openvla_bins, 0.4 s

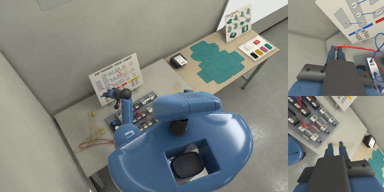R 268 2 1582, -50 -2 87, 12 -99 4, 22. L -280 -6 1517, -73 3 69, 66 30 69, 12. Base. Camera 1586, 4 -53 -85

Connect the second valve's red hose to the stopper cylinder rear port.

128 128 128 128 128 128 60 186 88 147 198 143 75 0 128 128 128
